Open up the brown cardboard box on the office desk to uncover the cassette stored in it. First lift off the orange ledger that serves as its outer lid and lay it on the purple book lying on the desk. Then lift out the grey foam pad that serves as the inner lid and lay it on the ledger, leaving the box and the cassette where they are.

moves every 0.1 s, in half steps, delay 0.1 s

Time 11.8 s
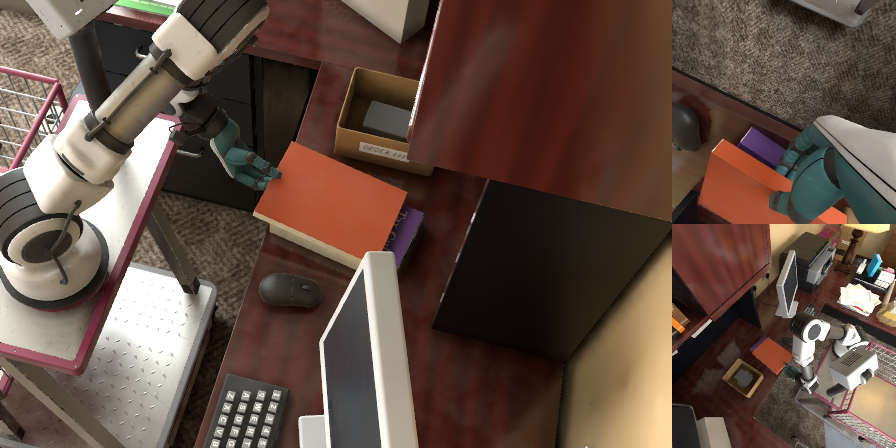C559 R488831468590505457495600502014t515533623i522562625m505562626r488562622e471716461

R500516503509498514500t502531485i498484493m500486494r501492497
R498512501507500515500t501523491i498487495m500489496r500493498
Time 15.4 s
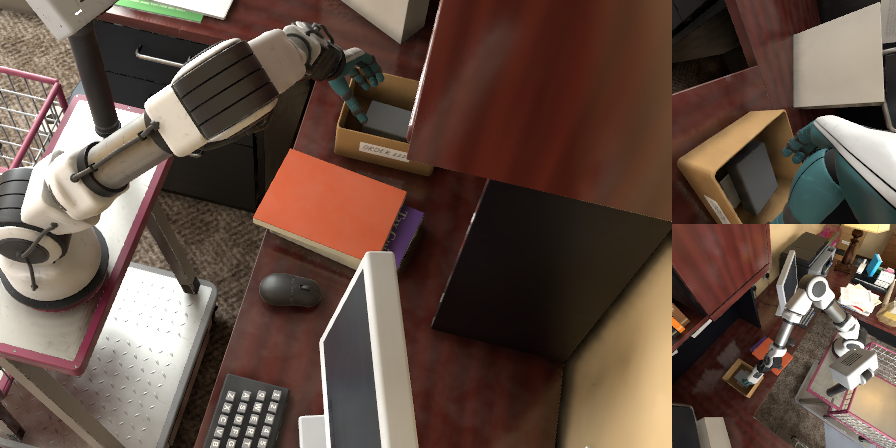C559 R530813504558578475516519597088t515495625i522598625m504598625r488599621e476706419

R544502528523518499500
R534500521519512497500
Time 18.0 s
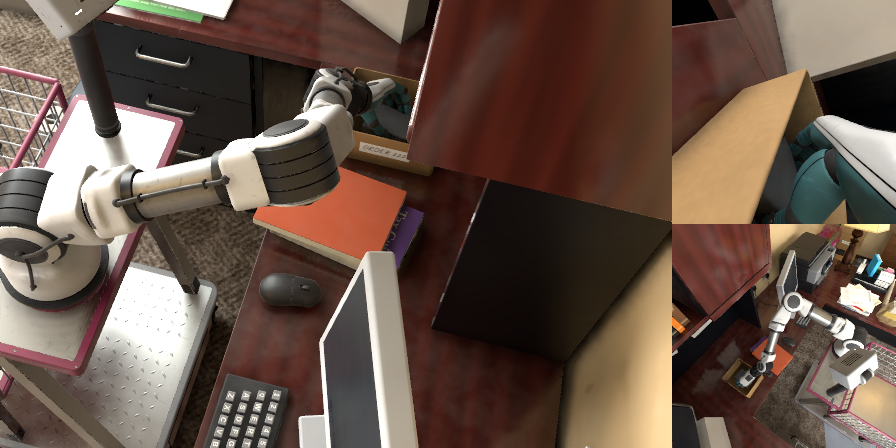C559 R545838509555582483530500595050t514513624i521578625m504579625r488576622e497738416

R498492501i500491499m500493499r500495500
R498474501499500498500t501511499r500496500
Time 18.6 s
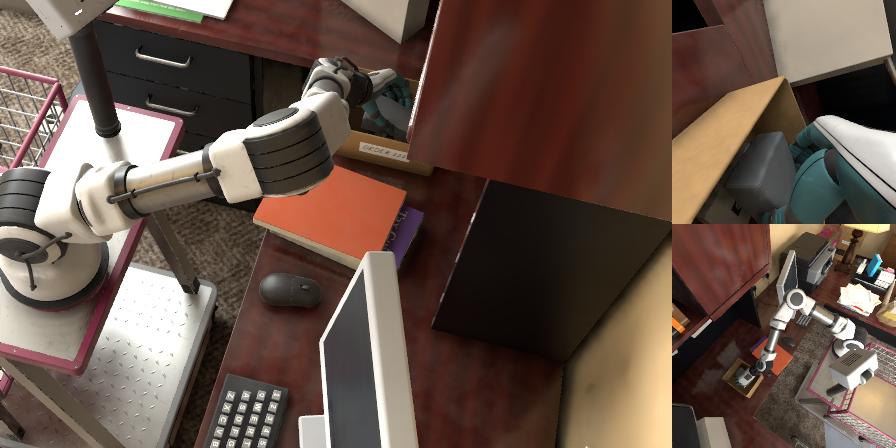C559 R545829509556581483530500595045t515514625i521575626m504574625r487570622e494730415

R481412474495512494500t500505500
R468448446495524494500t500505499i500497499
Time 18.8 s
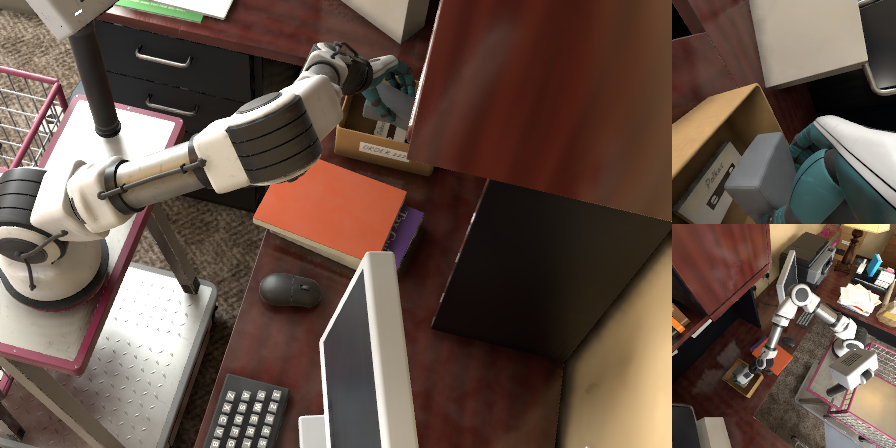C559 R544818508558580481531500595047t515513625i521575626m504574626r487568622e489721415

R459484422496534495500t500505499
R453496416496538495500i500497500
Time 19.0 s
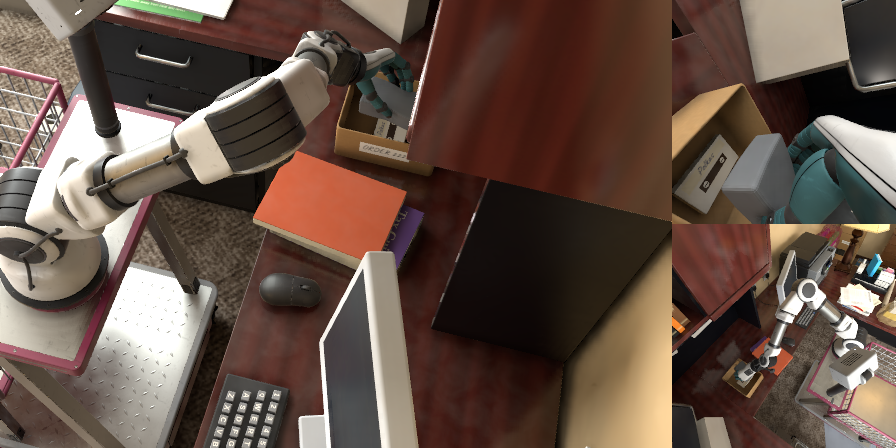C559 R540812500557578473542500591048t515512625i521575625m504574626r487568622e482713413

R452500412495540494500t500505500
R451504413496540495500
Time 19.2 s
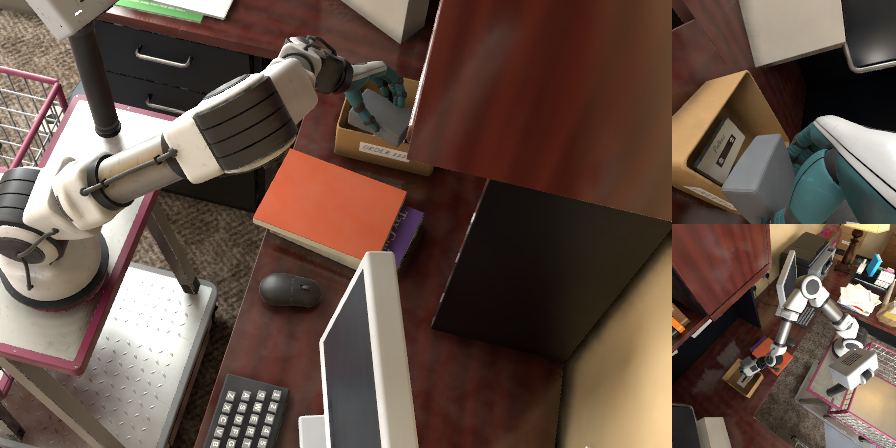C559 R536811493555577467551500586049t515511624i521576625m504574626r487568622e481711412

R452508412497538497500
R453514409500538500500
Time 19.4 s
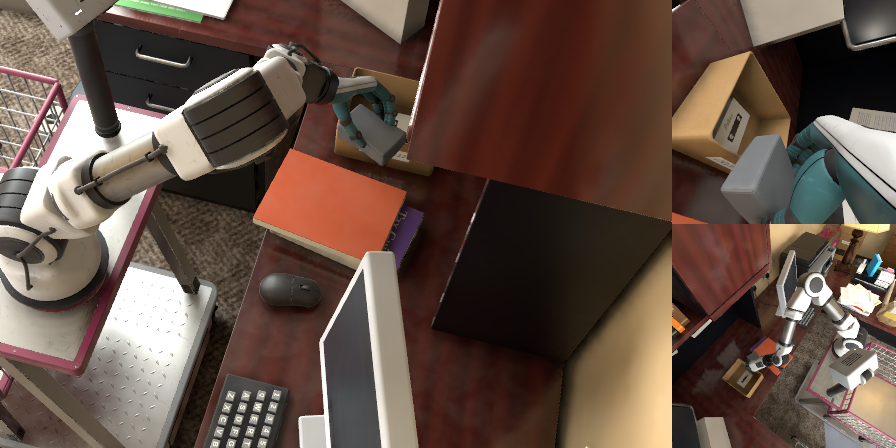C559 R531812483551575459563500578050t515510624i521576626m504574626r487568622e478708411

R454522411503536503500t500506500
R459530420505530506500m500498500e499502467
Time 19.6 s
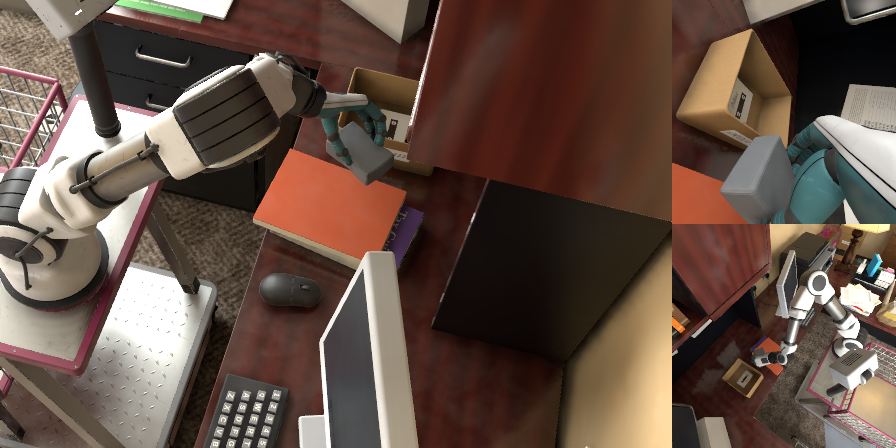C559 R526813473546575453572500569050t515510625i521576626m504574626r487568622e476706409

R467530436505522506500e505510465
R476526452505516506500
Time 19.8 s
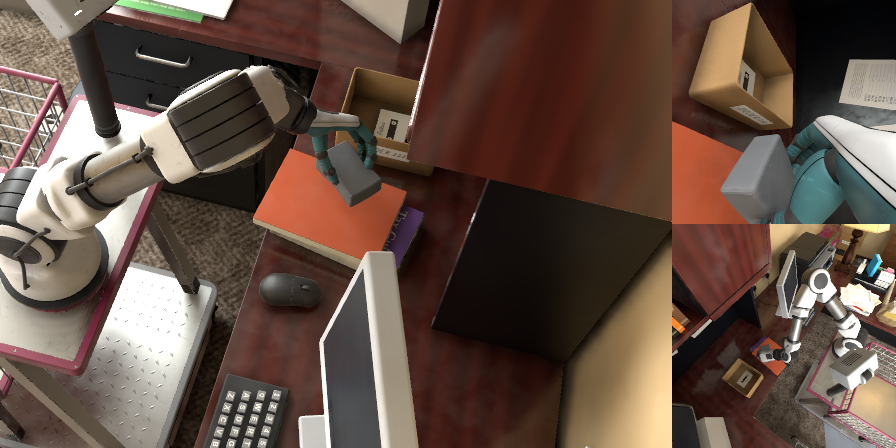C559 R522816464539577450580500560050t515510625i521576626m504574626r487567622e475705406

R483516473504510505500i500497499
R491506489501506502500
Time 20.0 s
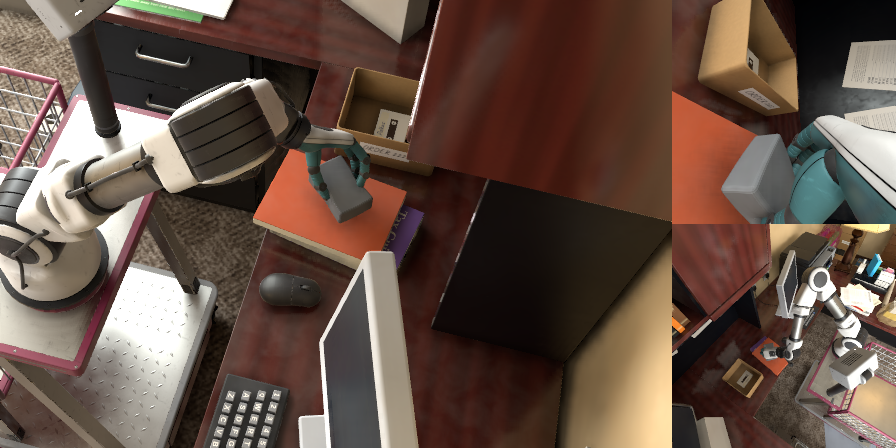C559 R519819458534579449583500555050t515510625i521576626m504575626r487567622e476706403

hold
Rt500508500i500496500m500497499
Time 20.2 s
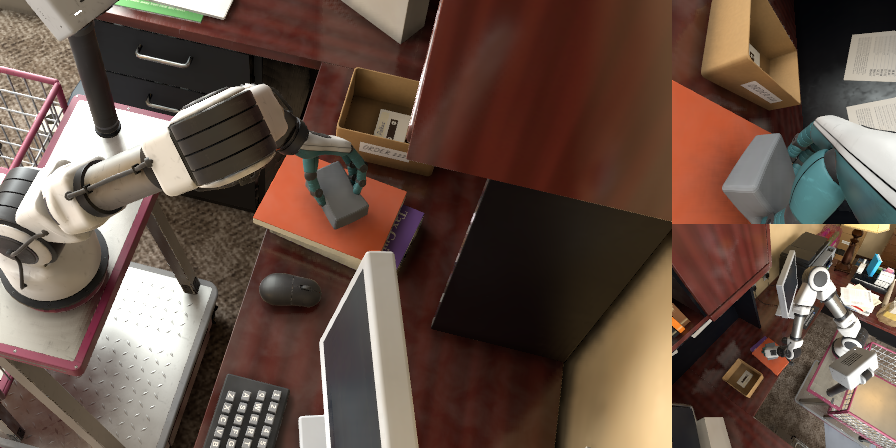C559 R518820457532580449585500553051t515510625i521576625m504575626r487567622e476706403

Rt500509500i500495500m500496499
R498506501t500510499
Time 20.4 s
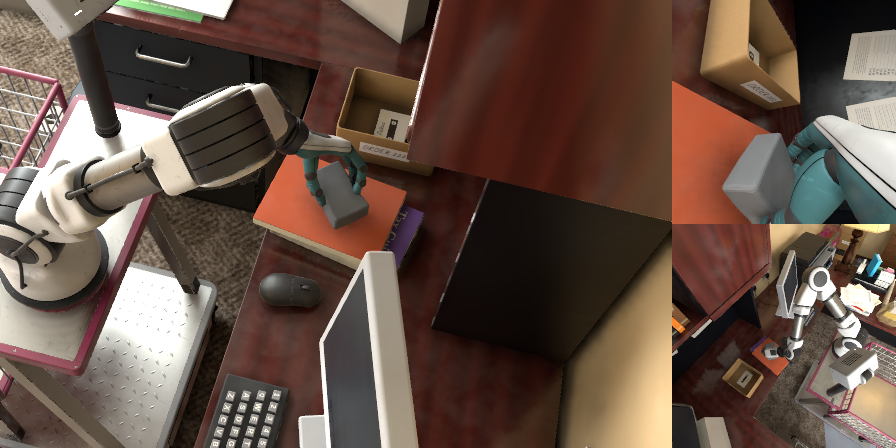C559 R518820457532580449585500553049t515511625i521576626m504574626r487567622e476706403

R498520501501500502500t500508499
R498530501504500502500t500507499i500496499
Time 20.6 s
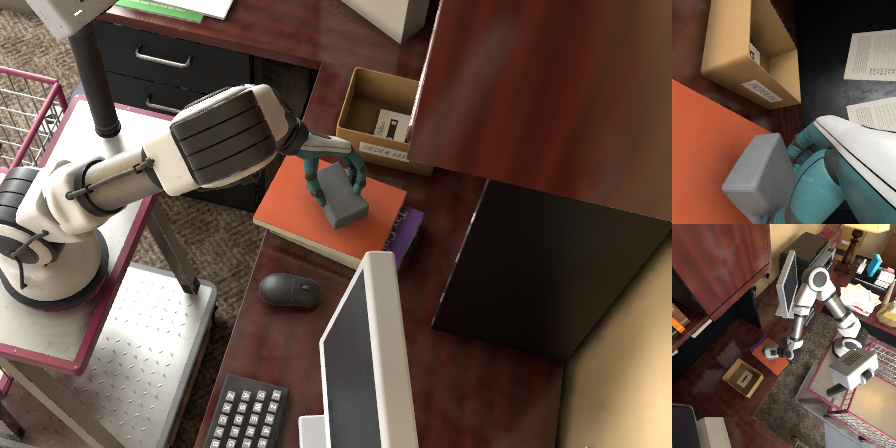C559 R518821456532580449585500553048t515512625i521575626m504574626r487567622e476707403

R500532503504500502500t500505500m500497499
R498526501504500502500t500505500i500498499m500499499r500501500
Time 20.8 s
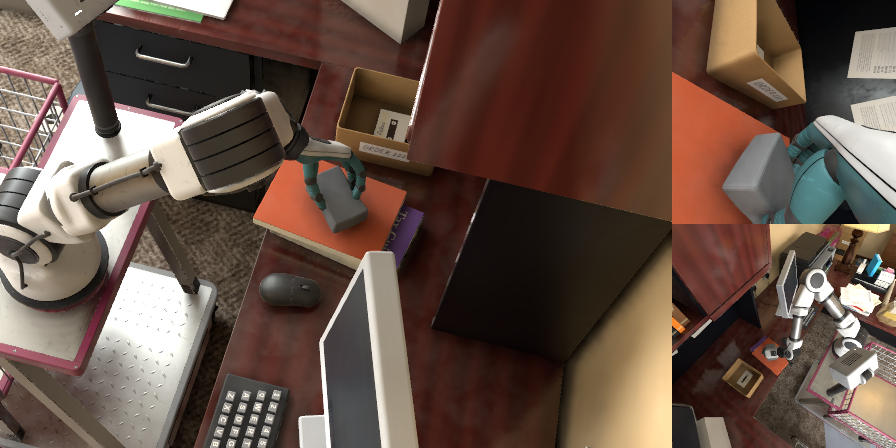C559 R518824456531581450585500553048t515511624i521575626m504574626r487567622e479709402

R498514501t500498501i500506501m500507501r500511501
R498504501t500489501i500517501m500519501r500523501
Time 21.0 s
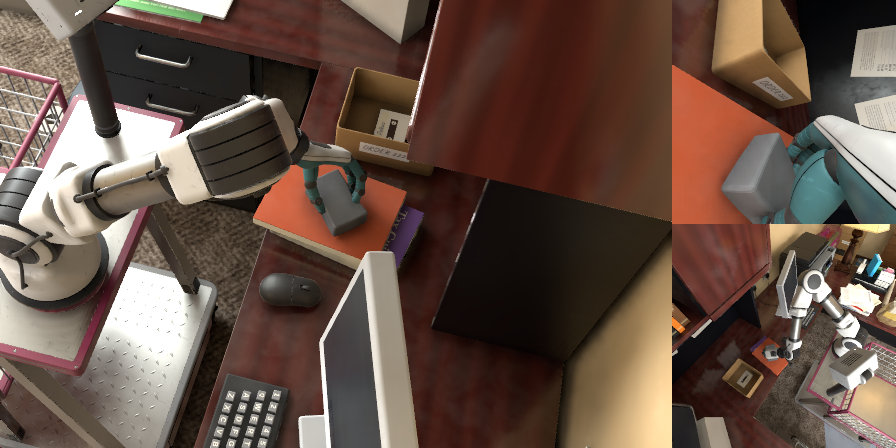C559 R518827456531582451585500553050t515510624i521576625m504575625r487568622e481712402

Rt500486500i500520500m501520500r500527500
Rt501488499i500516498m501518498r500523498
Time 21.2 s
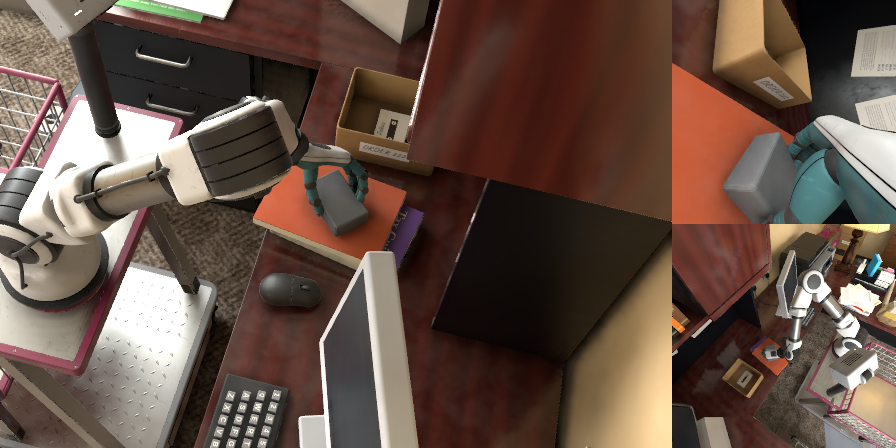C559 R518827456531582451585500553069t515503625i521587627m504587627r487583623e481712402

Rt500494499i500508499m500508499r500512498
Rr500504499
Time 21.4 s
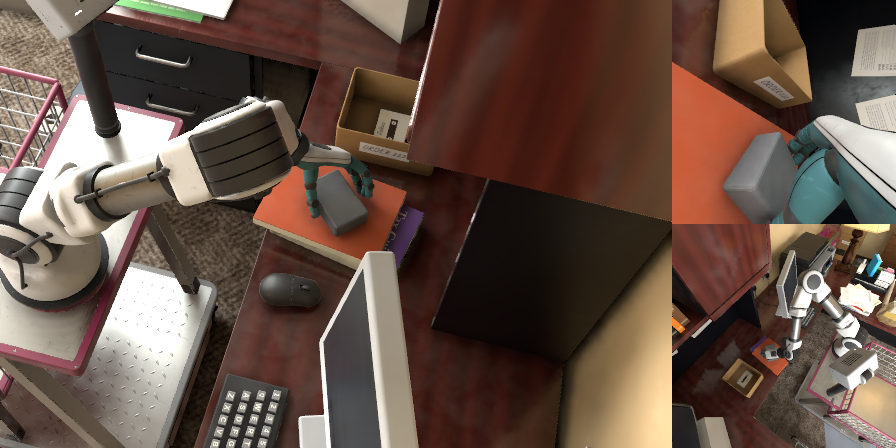C559 R518827456531582451585500553087t515496625i521597625m504598625r487598622e481712402

R498492504
R497476505497500500500i500499500r500499500
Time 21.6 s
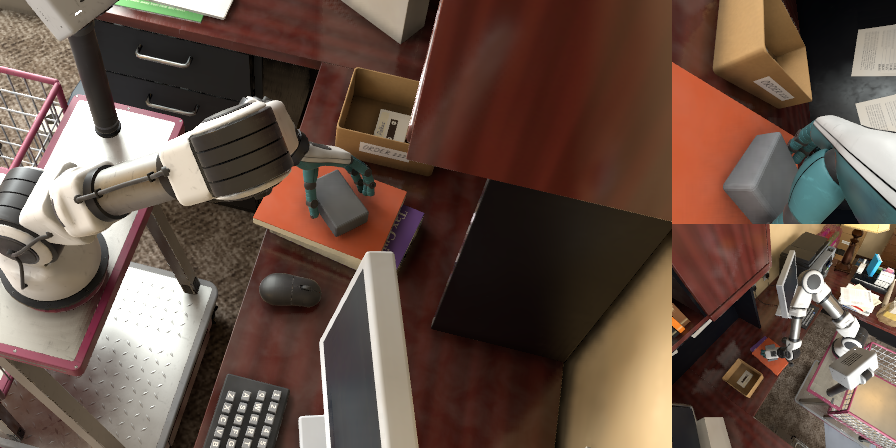C559 R518827456531582451585500553089t515495624i521599625m504599626r487600621e481712402

R494458508495500497500t500501500
R487440513493500495500
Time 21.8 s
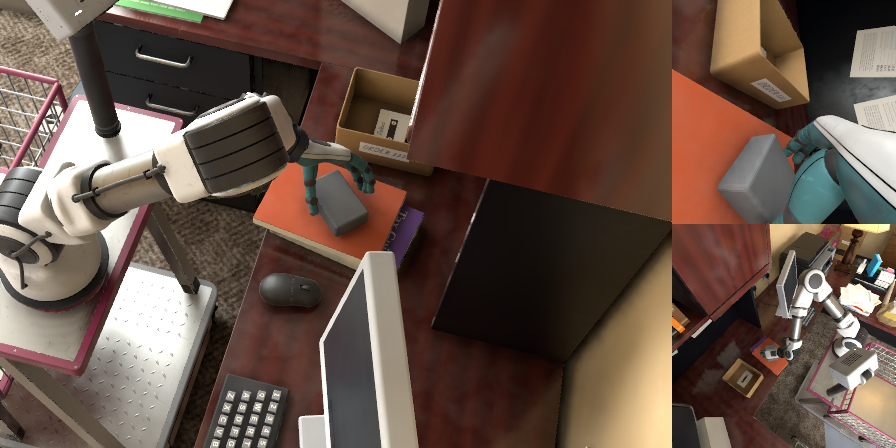C559 R517823457531581450585500553089t515495624i521598626m504599626r487599621e478708403

R477432519493500495500
R458430527491500495500
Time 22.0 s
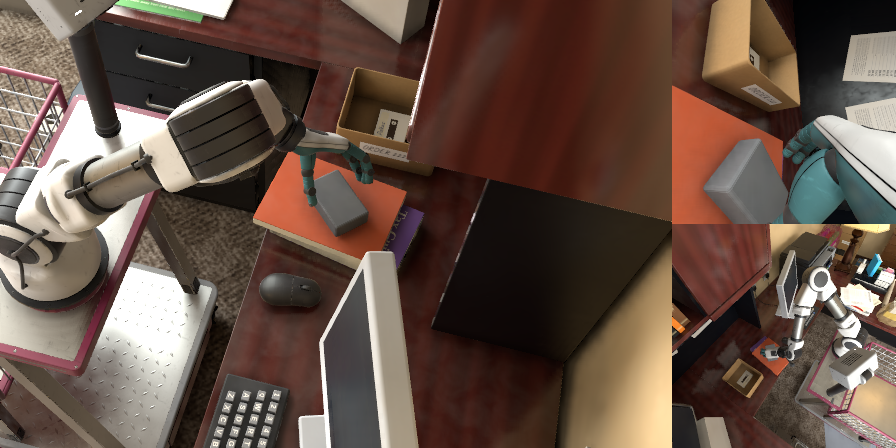C559 R515816459533579448585500553088t515496624i521598625m504599626r487599621e473703405

R439434536491500495500
R428438539491500495500e451458538
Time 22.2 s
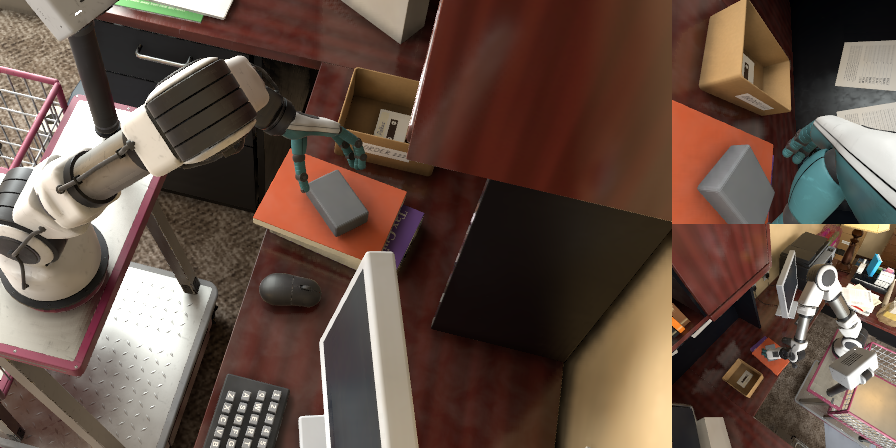C559 R511810461534577446585500553088t515496624i521598625m504599626r487599621e469699407

R431444537491500495500
R436450535491500495500
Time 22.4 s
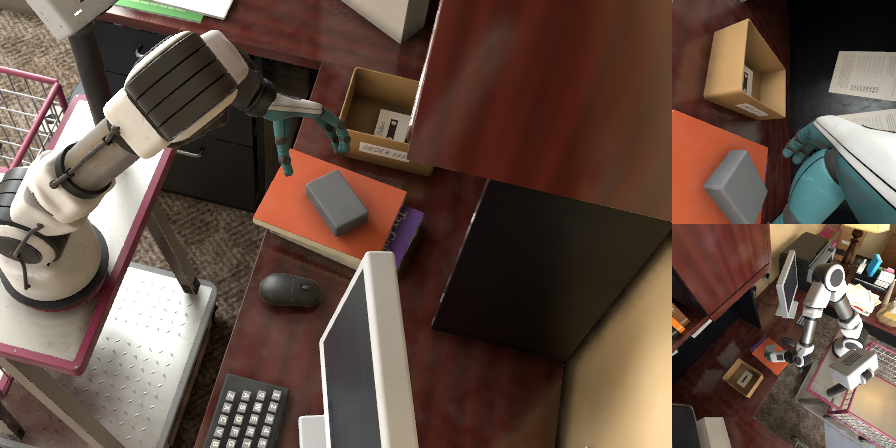C559 R504804465536575444584500554088t515496624i521598625m504599626r487599621e464694411

R445458531492500496500
R461470522493502498500
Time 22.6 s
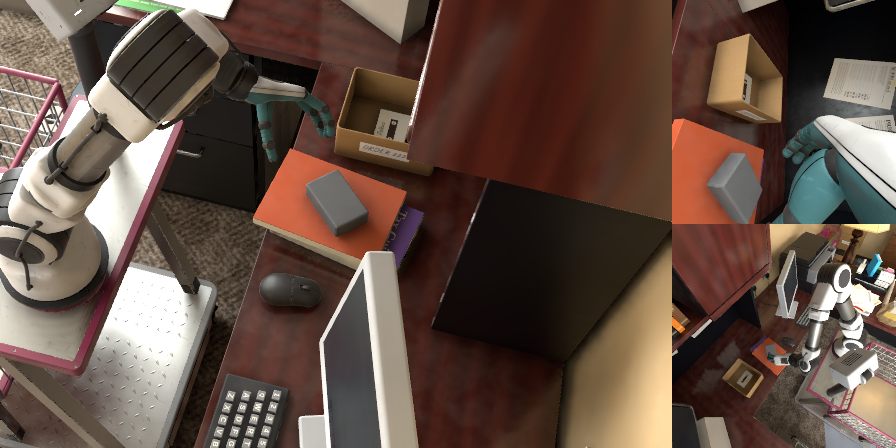C559 R497798468537572442584500554088t515496624i521598625m504599626r487599621e458691416

R475480513
R488492507
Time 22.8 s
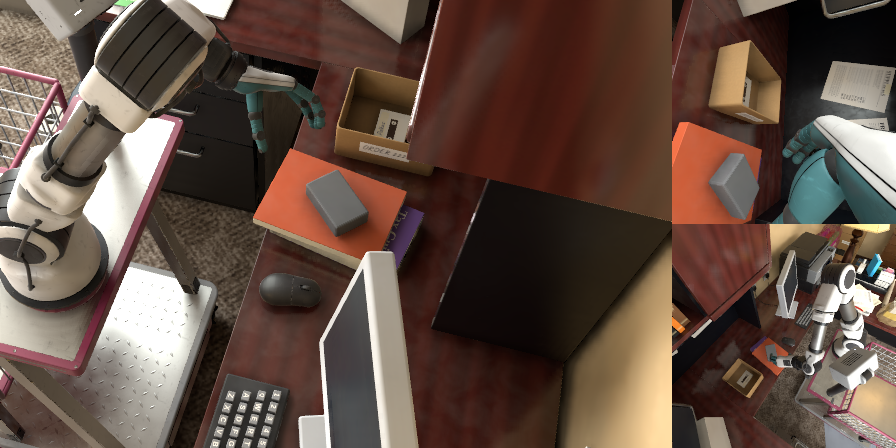C559 R493796470537571440585500553088t515496624i521598625m504599626r487599621e455689418

hold
hold
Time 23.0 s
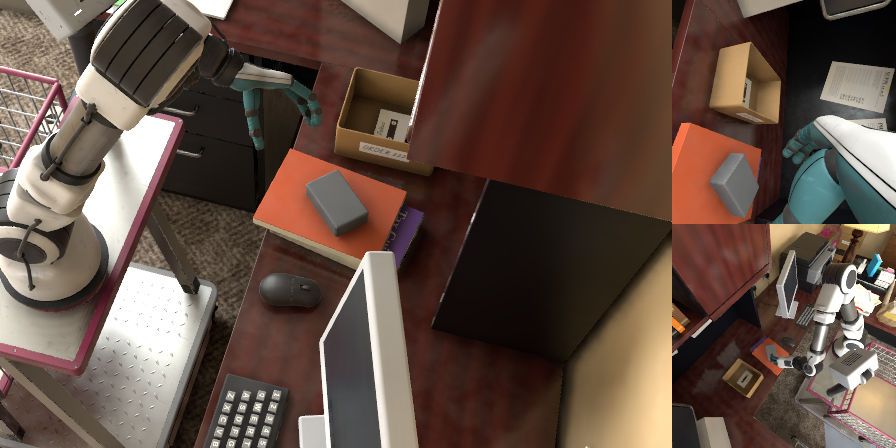C559 R493795470537571440585500553088t515496624i521598625m504599626r487599621e454688419

hold
hold
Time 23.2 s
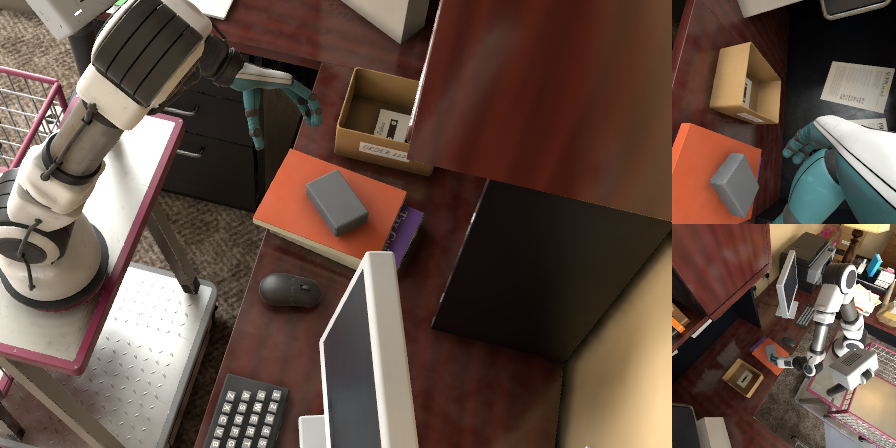C559 R493795470537571440585500553088t515496624i521598625m504599626r487599621e454688419

hold
hold
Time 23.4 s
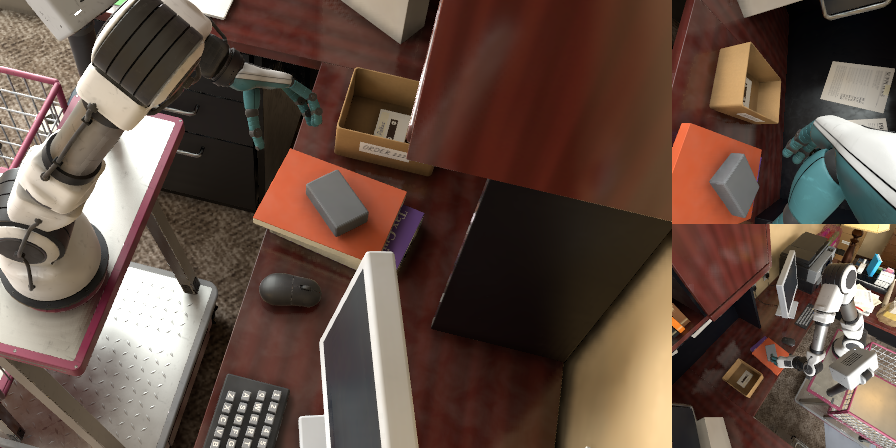C559 R493795470537571440585500553088t515496624i521598625m504599626r487599621e454688419

hold
hold
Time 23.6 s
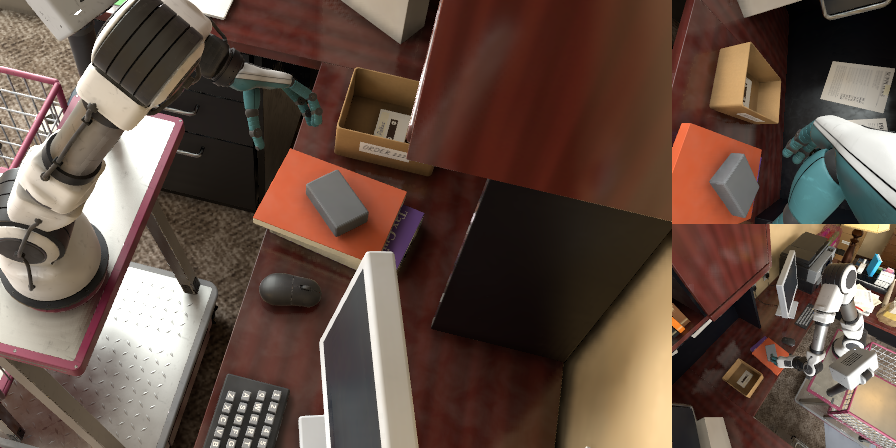C559 R493795470537571440585500553088t515496624i521598625m504599626r487599621e454688419

done
